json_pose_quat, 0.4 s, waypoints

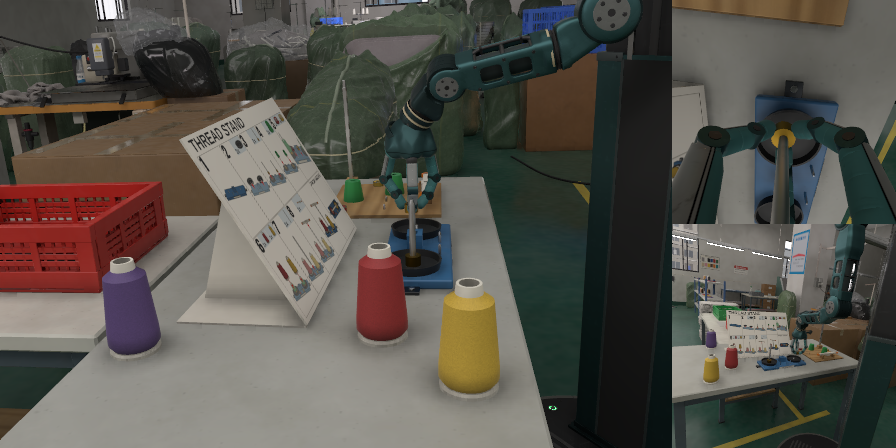R 282 -217 805, -1 -3 -100, -48 88 -2, 19, tips 0 -19 151, 15 9 150, -15 9 150. Base. Camera 941 764 1145, -43 -85 -30, -88 47 -6
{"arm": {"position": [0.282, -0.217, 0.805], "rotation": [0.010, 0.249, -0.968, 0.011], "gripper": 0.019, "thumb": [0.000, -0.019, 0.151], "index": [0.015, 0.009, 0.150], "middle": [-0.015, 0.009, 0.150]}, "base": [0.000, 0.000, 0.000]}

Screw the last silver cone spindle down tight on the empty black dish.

{"arm": {"position": [0.292, -0.189, 0.792], "rotation": [0.004, 0.285, -0.958, 0.008], "gripper": 0.005, "thumb": [0.000, -0.007, 0.145], "index": [0.000, -0.001, 0.141], "middle": [0.000, 0.000, 0.141]}}
